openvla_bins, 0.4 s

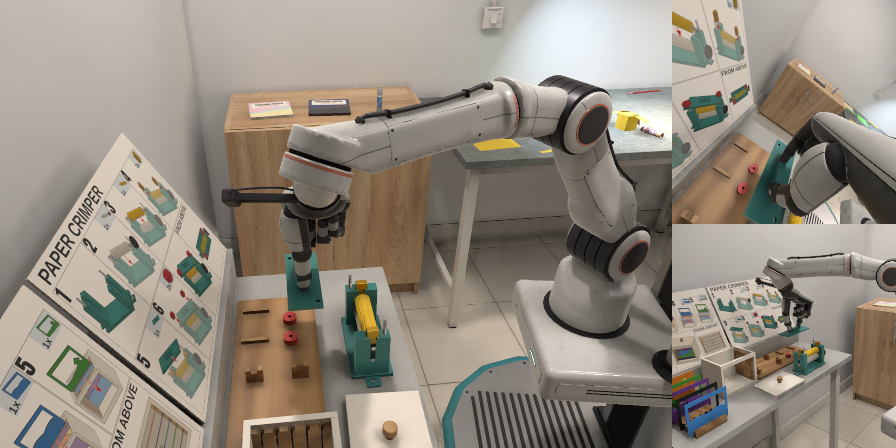R -57 73 869, -1 85 52, -11 -52 85, 22, tips 21 35 176, 22 95 178, 9 63 89, -14 60 80, -31 59 72. Base. Camera 678, -1 -85 -53

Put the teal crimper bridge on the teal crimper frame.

194 136 115 128 129 128 15 128 128 128 128 128 128 128 128 128 128 129 127 128 128 128 128 128 128
